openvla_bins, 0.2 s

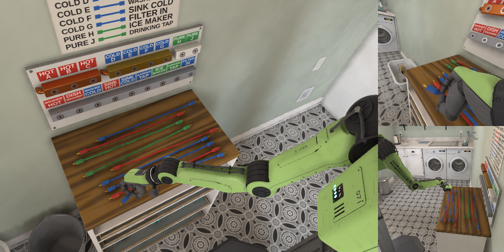R -211 250 1039, -27 77 58, -87 -46 20, 0, tips 17 40 105, 19 56 107, 7 45 63, -11 43 56. Base. Camera 1904, 13 -59 -80

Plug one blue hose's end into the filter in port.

128 110 107 107 141 144 1 128 129 128 128 127 128 128 128 128 128 128 128 128 128 128
